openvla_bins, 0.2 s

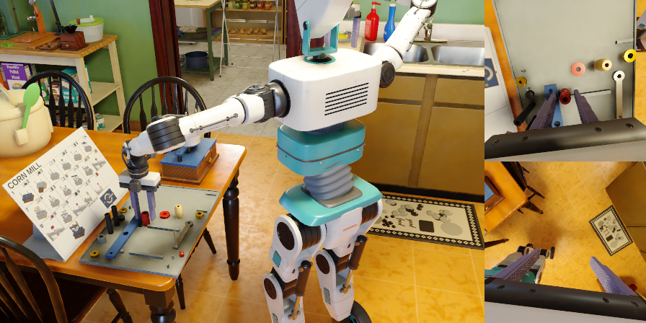R 397 -459 1853, 3 87 49, 86 -27 43, 128. L -332 184 1581, 3 87 49, 97 10 -22, 44. Base. Camera 1732, -3 -87 -49

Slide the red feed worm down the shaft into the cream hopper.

128 128 128 128 128 128 255 128 128 128 128 128 128 9 128 128 128
